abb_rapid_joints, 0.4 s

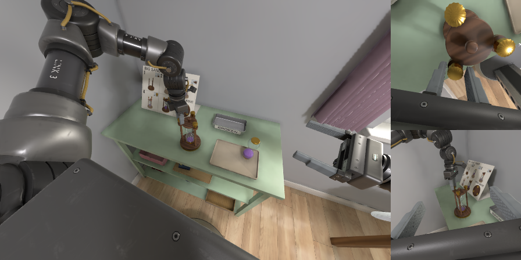R joints 33 45 -7 137 -53 10 -99, 427 -134 1184, 25 97 -7, 97 -24 8, 110. L joints 118 38 -126 110 -66 14 -60, 502 303 1005, 0 0 -100, -61 -79 0, 32. Torso joints 757. Camera 120 34 1451, 59 29 -75, 44 -90 0
T_ROB_R: MoveAbsJ [32.6,45.3,-6.8,137.4,-53.4,10.2,-98.9], vmax, fine, tool0;
T_ROB_R: g_MoveTo 110.0;
T_ROB_L: MoveAbsJ [117.9,38.0,-126.1,110.0,-65.6,14.4,-59.7], vmax, fine, tool0;
T_ROB_L: g_MoveTo 31.6;
Set_torso [757.4];

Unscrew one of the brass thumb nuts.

T_ROB_R: MoveAbsJ [32.7,45.3,-6.8,137.5,-53.4,10.1,-98.8], vmax, fine, tool0;
T_ROB_L: MoveAbsJ [117.8,37.8,-126.1,109.9,-65.7,14.5,-113.5], vmax, fine, tool0;
